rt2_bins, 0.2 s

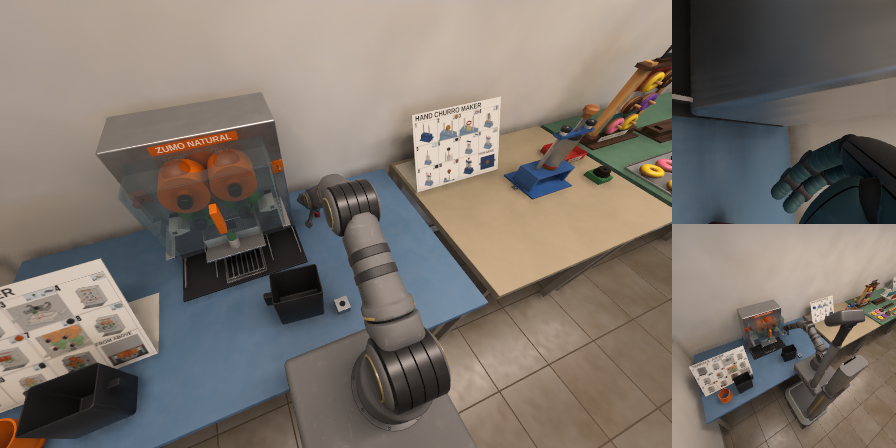R 670 -25 74, 23 -40 -89, 86 51 -1, 38, tips 13 14 105, 18 65 105, 4 65 106. Base. Camera 13 132 786, 60 -23 -77, -36 -93 0

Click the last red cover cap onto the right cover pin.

0 128 128 128 128 128 127 135 128 128 128 128 128 128 128 128 128 128 128 128
